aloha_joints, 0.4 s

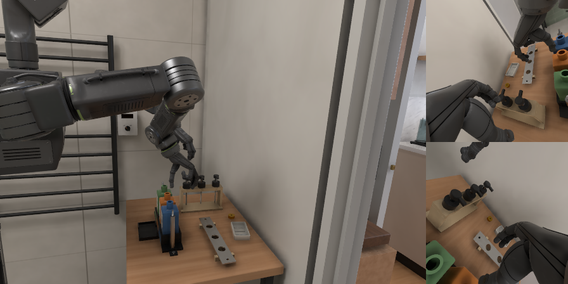R joints 104 7 -123 105 67 -73 111, 471 -1 158, -13 -13 -98, 98 -15 -11, 57, tips 13 5 105, 20 74 106, 5 74 105, -8 34 56, -18 32 50. L joints 104 52 -120 103 99 -33 -8, 536 171 205, 0 1 -100, -61 79 1, 48, tips 13 -10 105, 20 -71 105, 5 -70 105, -9 -34 55, -18 -33 50. Torso joints 784. Base. Camera 156 -821 517, 45 86 -23, 89 -45 4
[1.820, 0.906, -2.093, 1.793, 1.734, -0.584, -0.138, 0.60, 0.013, -0.010, 0.105, 0.020, -0.071, 0.105, 0.005, -0.070, 0.105, -0.009, -0.034, 0.055, -0.018, -0.033, 0.050, 1.821, 0.118, -2.153, 1.832, 1.169, -1.267, 1.934, 0.70, 0.013, 0.005, 0.105, 0.020, 0.074, 0.106, 0.005, 0.074, 0.105, -0.008, 0.034, 0.056, -0.018, 0.032, 0.050, 0.784, 0.000, 0.000, 0.000]

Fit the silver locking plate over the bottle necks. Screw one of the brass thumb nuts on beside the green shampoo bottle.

[1.573, 1.046, -2.070, 2.082, 0.670, -0.742, 1.132, 0.52, 0.013, -0.012, 0.105, 0.020, -0.067, 0.105, 0.005, -0.067, 0.105, -0.009, -0.034, 0.055, -0.018, -0.033, 0.050, 1.675, 0.438, -2.263, 1.818, 0.758, -1.059, 1.946, 0.72, 0.013, 0.004, 0.105, 0.020, 0.074, 0.105, 0.005, 0.075, 0.106, -0.008, 0.034, 0.056, -0.017, 0.032, 0.050, 0.785, 0.000, 0.000, 0.000]
